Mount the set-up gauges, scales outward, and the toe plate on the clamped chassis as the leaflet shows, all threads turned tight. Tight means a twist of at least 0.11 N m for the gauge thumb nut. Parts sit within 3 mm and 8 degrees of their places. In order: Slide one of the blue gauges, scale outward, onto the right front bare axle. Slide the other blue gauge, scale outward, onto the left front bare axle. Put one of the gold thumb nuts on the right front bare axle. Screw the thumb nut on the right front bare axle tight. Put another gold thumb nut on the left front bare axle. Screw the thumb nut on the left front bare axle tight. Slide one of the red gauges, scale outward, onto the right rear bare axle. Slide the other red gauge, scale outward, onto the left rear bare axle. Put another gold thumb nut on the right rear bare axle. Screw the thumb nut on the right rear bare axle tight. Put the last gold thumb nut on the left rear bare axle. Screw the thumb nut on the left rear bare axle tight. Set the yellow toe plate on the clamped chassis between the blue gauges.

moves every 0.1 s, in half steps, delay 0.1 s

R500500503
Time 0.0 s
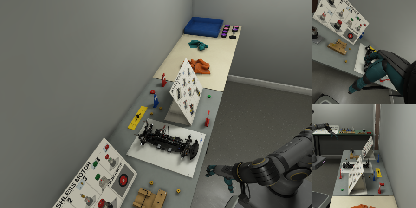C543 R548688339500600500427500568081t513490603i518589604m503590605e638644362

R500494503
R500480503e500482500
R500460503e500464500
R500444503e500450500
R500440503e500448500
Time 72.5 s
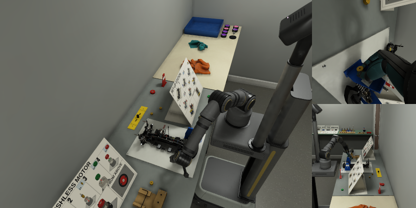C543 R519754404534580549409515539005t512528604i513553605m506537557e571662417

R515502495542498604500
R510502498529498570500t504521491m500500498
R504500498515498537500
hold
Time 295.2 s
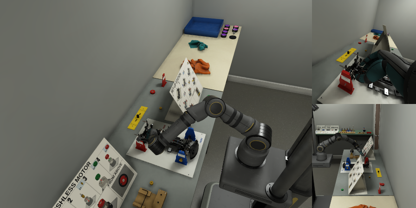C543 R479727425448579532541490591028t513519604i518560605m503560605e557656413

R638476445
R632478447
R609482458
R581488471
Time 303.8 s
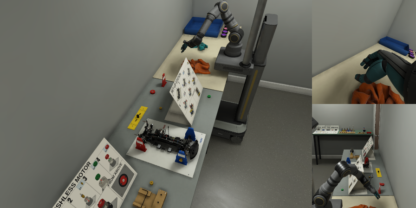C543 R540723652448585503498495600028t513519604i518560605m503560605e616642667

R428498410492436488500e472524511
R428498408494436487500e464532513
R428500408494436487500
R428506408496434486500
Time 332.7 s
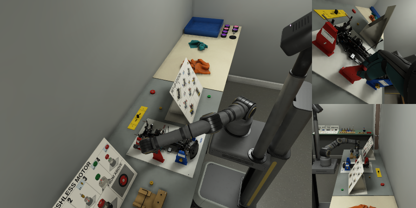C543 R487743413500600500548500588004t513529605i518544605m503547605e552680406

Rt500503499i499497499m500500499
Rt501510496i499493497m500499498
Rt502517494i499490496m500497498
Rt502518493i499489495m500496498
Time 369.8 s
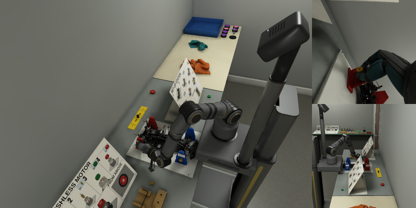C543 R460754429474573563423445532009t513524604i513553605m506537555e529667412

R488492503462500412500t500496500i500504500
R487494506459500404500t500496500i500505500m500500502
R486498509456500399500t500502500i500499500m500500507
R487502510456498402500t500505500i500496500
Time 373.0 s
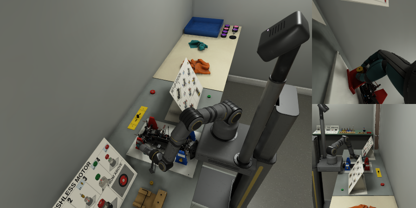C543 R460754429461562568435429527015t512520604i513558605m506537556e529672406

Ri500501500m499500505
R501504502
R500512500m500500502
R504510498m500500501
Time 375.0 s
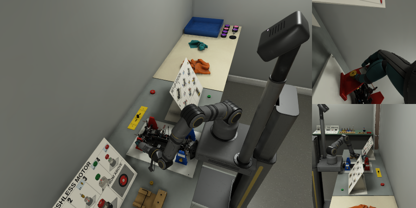C543 R460750429461562568435429527017t513519604i513560605m505536562e530669407

R497516504
R494516505
R492516506
R497518504
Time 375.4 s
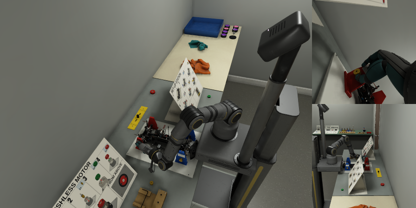C543 R460752429461562568435429527017t512518604i513560605m505536562e529671407

R507522501
R513516498
R514502496
R512494497
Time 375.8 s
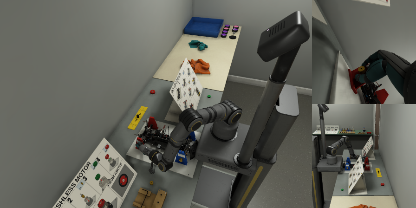C543 R460756429461562568435429527017t513519604i513560605m505536562e529674406

R512492497
R514494496
R514494496
R514498496
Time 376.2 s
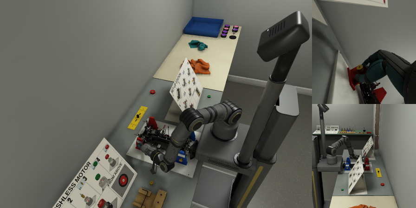C543 R462755428461562568435429527017t513519604i513560605m505536562e529672406

R514502498
R514500496
R512496497
R494480505
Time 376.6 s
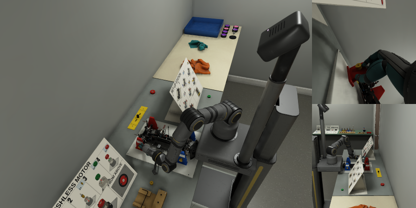C543 R465755427461562568435429527017t513519604i513560605m505536562e530672405

R467460515
R460460519
R473480513
R490502507
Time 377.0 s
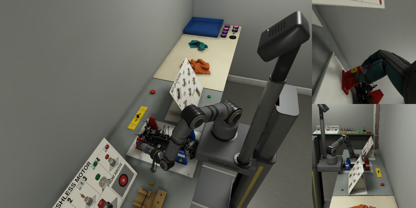C543 R461750428461562568435429527017t513519604i513560605m505536562e531668407

R499514503
R499516503
R497516504
R494516505
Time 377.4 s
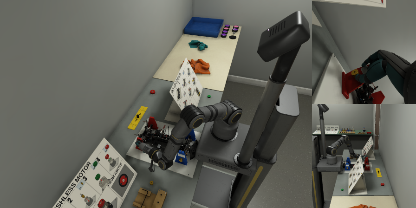C543 R460751429461562568435429527017t512519604i513560605m505536562e530670407

R492514506
R497516504
R507522501
R513516498
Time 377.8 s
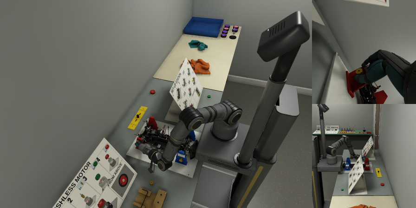C543 R459754429461562568435429527018t513518604i513560605m505536562e529672407

R514504496
R512494497
R512492497
R514492496
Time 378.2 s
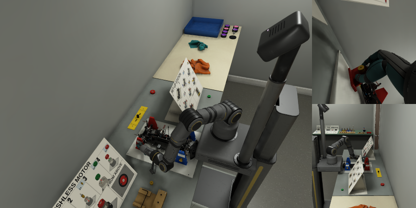C543 R461755428461562568435429527017t513519604i513560605m505536562e529673406

R514494496
R514498496
R514502498
R514500496
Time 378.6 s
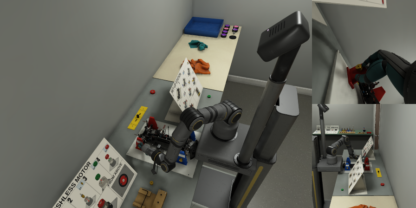C543 R463754427461562568435429527017t513519604i513560605m505536562e530672406

R512498497
R494480505
R467460515
R460460519
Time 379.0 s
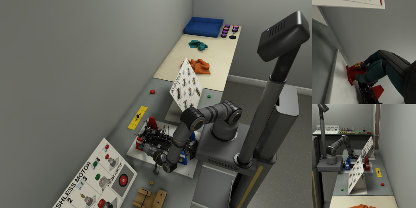C543 R464753427461562568435429527017t513519604i513560605m505536562e531669406

R474480515
R490502507
R499512503
R499516503
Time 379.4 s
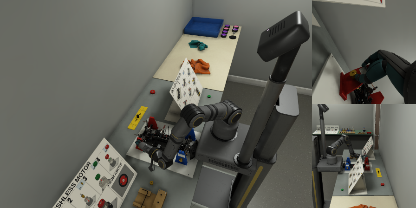C543 R460749429461562568435429527017t513519604i513560605m505536562e530668408

R497518504
R494516505
R492514506
R495510504
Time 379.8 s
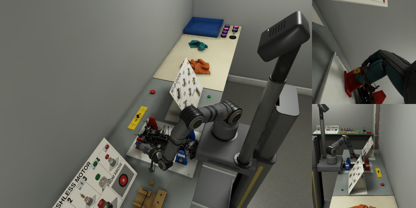C543 R460752429461562568435429527018t512518604i513560605m505536562e529671407

R505510502
R509506500
R508502498
hold
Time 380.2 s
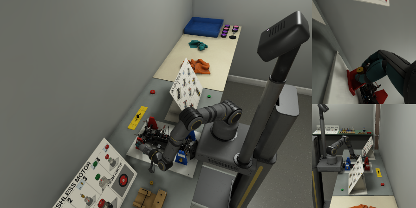C543 R460754429461562568435429527017t513519604i513560605m505536562e529673407

hold
hold
R503508501
R506516499
R507512497
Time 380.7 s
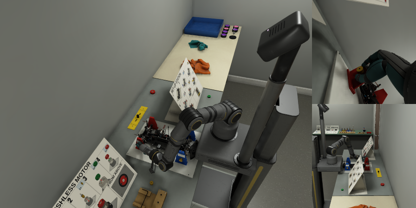C543 R460755429461562568435429527017t513519604i513560605m505536562e529673407

R507502497
R510494498
R510494498
R512494497
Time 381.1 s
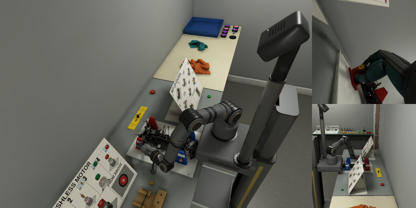C543 R462756428461562568435429527018t513519604i513561605m505536562e529673406

R512496497i500497500
R512498497
R512500497i500496500
R514498496i500495500
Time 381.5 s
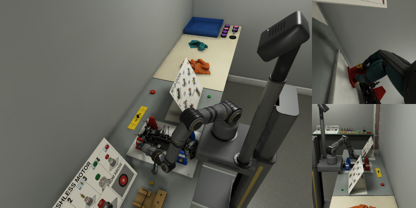C543 R463755427461562568435429527018t513519604i513562606m505536562e530672406

R510492498
R486472509i500495499
R463456520
R461464521i500501500
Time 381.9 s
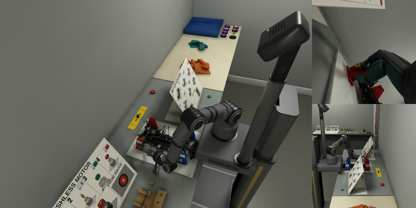C543 R464752427461562568435429527016t513519604i513558605m505536562e530669407

R476488514
R489506505i500502500
R496512502
R497514504
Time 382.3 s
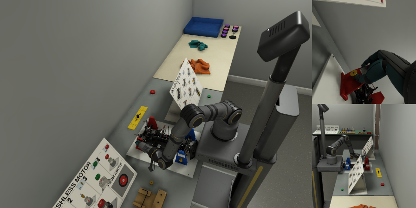C543 R460750429461562568435429527017t512518604i513559605m505536562e530669408

R496516506
R493514508
R493514508t503501501
R504520503
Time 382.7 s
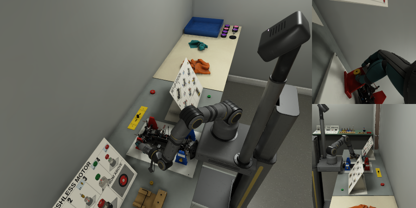C543 R459752429461562568435429527018t511517604i513560605m505536562e529671407

R514528498t503504500
R519520493
R515506495t500501499
R512496497t499500500
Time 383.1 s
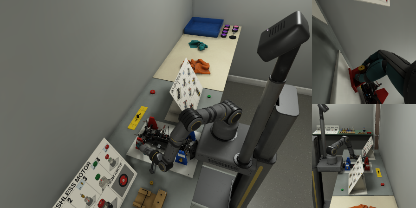C543 R461756429461562568435429527016t514520605i513560605m505536562e529674406

R510494498t499499500
R512494497i500498500
R512496497i500497500
R512498497
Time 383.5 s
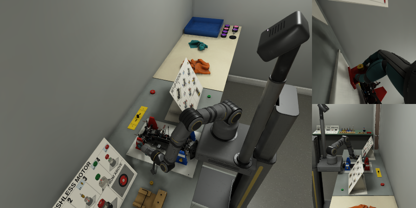C543 R462755428461562568435429527018t513519605i513562606m505536562e529673406

R512500497i500496500
R514498496i500495499
R510492498
R486472509i501495499
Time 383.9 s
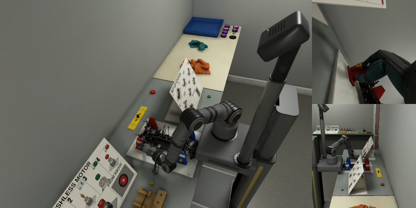C543 R465755427461562568435429527018t513519605i512562606m505536562e530672406

R463456520
R461464521i500501500
R476486514
R489506505
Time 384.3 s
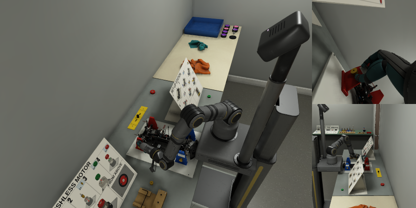C543 R461750429461562568435429527016t513519605i513558605m505536562e530668408

R496512502
R497514504t501501500
R496516506
R493516508t503501500
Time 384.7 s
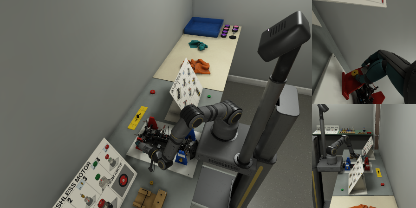C543 R460751429461562568435429527017t511519604i513559605m505536562e530670408

R493514508
R500512504t504502500
R509512500t503503500
R511508499t503504500
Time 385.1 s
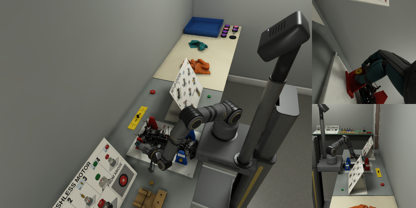C543 R459753429461562568435429527019t512517605i513559605m505536562e529672408

Rt500502500
Rt499500500
Rt498499500
hold
R500498500499500498500
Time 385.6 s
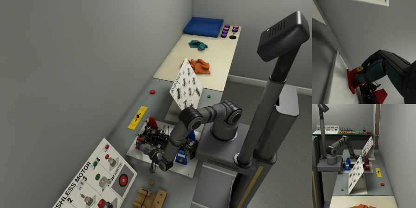C543 R460754429461562568435429527016t513519605i513559605m505536562e529672407

R497498499493500486500
R496496500488500470500
R494492501479500450500
R490490502472500436500
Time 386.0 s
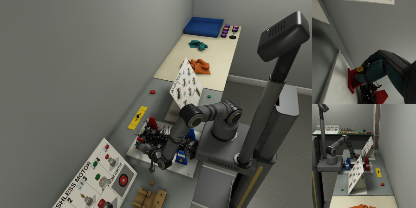C543 R460754429468569565427438530016t513519604i513559605m505536562e529670409

R489492505467500421500
R487494506462500412500
R487496506458500403500
R486498507456498399500
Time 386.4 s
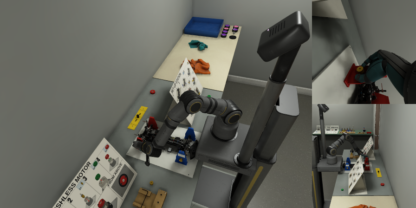C543 R459754429515587547408494540016t513519604i513559605m505536562e529659425

R488502508456498403500
R491504509461498412500
R494506507468498433500
R496504506478498453500
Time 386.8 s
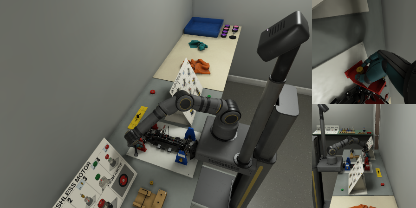C543 R459754429556578528418546535016t513519604i513559605m505536562e522669434

R498502505488500475500
hold
R501498502
hold
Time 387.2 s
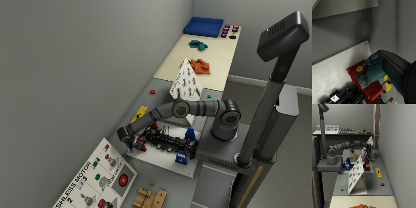C543 R459754430568570523427561531016t513519604i513559605m505536562e518682435

hold
Rt500505500i500496500
R503496501
Rt500505500i500496500
R503498501502500504500t500504500i500496500
R504498500506500517500t500504500i500496500
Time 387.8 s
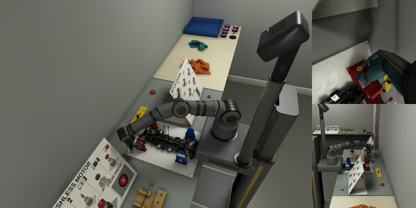C543 R459754430568570523427561531010t513524605i513556605m505536562e519681435

R506496499514500535500t500501500i500499500
R510492498528500564500t501509497i501492497m500500499
R513490494538500588500t502517494i503484494m500500497e557384448
R514492493543500606500t502521491i503480492
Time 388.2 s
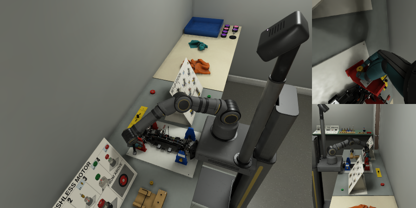C543 R459754429553579530417543535007t513526604i513554605m505536562e522670435

R516498492546500611500i503482493m500500497
R514502493545498609500t503521492i503481493m500500497
R513504494542498602500t503520492
R510506498535496588500i503481492m500500497
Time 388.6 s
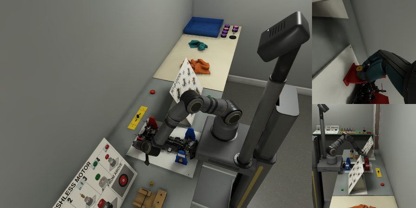C543 R460754429491582556414466537004t512527604i513552605m505537557e531662414

R506506499528498569500t503516495i503486495m500500498
R503504501513498532500t501506499i501495499m500500501
R496498502497500495500t500500499i500501500
R493494503484500457500t500499500i499502500
